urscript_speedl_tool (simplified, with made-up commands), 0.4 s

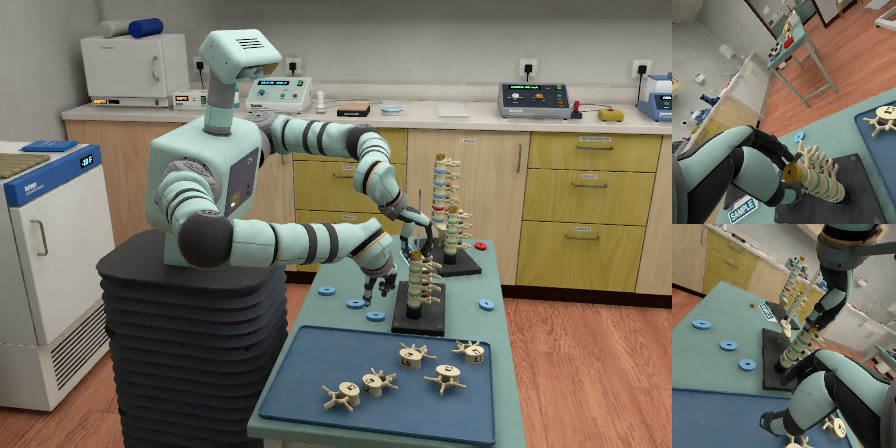R 75 599 1131, -18 97 18, 68 0 73, 26, tips 12 13 104, 12 65 105, 6 37 62. L 168 550 1241, 0 100 0, -93 0 -37, 26, tips 13 -20 105, 20 -59 105, 5 -57 105. Base. Camera 724, 0 36 93, 100 1 0

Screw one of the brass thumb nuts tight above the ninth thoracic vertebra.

right: speedl(in_tool([0.000, 0.000, 0.000, 0.00, 0.00, 0.00]), a=5)
right: rq_move(173)
right: set_thumb([0.000, 0.000, 0.000])
right: set_index([0.000, 0.000, 0.000])
right: set_middle([0.000, 0.000, 0.000])
left: speedl(in_tool([0.000, 0.000, 0.002, 0.00, 0.00, 0.00]), a=5)
left: rq_move(252)
left: set_thumb([0.005, -0.055, -0.020])
left: set_index([-0.003, 0.031, -0.010])
left: set_middle([-0.002, 0.027, -0.011])
set_base([0.000, 0.000, 0.000])
